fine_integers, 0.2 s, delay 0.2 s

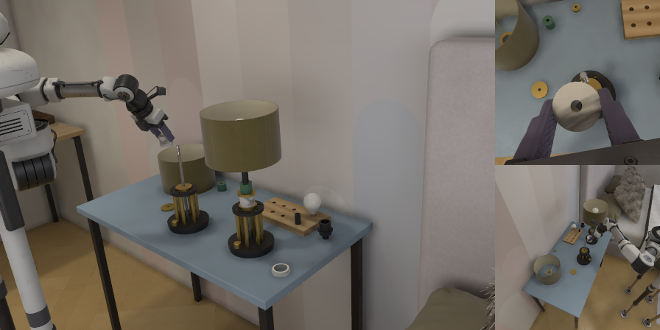R 710 77 344, 54 6 -84, 10 -99 -1, 44. Base. Camera -189 -1216 802, 65 67 -35, 69 -72 -8
70963,7663,34411,-29776,-1473,-8780,4378,0,0,0

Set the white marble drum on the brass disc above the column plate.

74898,7106,33492,-29769,-1475,-8791,3383,1,0,-1
